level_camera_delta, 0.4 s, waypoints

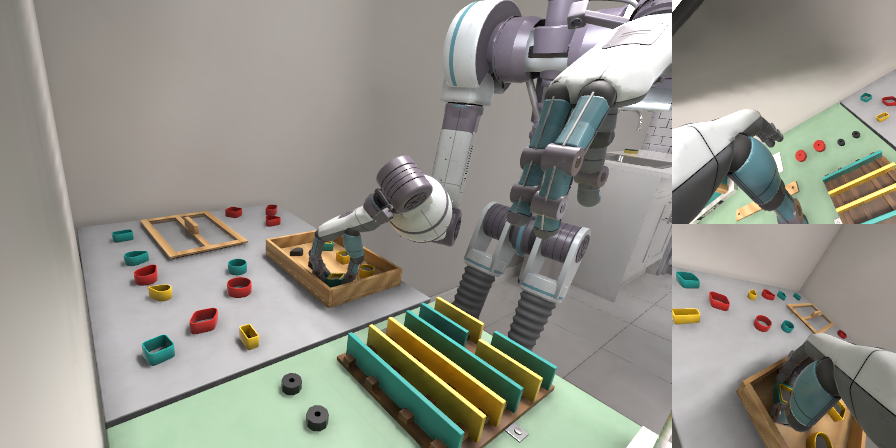R 25 378 715, -1 100 0, -90 -1 44, 34, tips 21 30 153, 34 83 155, 9 85 155. L 228 83 344, 0 100 0, 78 0 63, 119, tips 22 14 152, 30 -130 154, 6 -130 154. Base. Camera 416, 2 34 94, 100 -7 0

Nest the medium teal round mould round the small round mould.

R500500500500500500510t500496500i500507499m500505500 B500500500
